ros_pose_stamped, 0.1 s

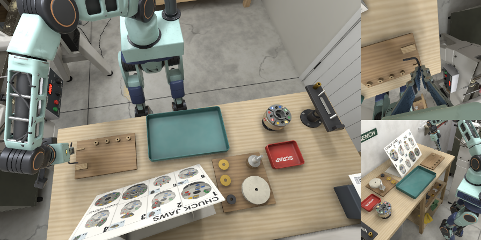R 478 -342 96, -34 -15 -93, 2 -99 15, 4. Base. Camera 739 60 809, -41 5 -91, 16 99 -2
pose: {position: {x: 0.4782, y: -0.3425, z: 0.0962}, orientation: {x: 0.982, y: -0.004, z: -0.175, w: 0.075}}
gripper: {position: 0.0045}
base: {forward: 0.0000, left: 0.0000, turn_left: 0.000}

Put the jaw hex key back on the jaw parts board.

pose: {position: {x: 0.4826, y: -0.3419, z: 0.0872}, orientation: {x: 0.969, y: -0.004, z: -0.247, w: 0.030}}
gripper: {position: 0.0000}
base: {forward: 0.0000, left: 0.0001, turn_left: 0.000}
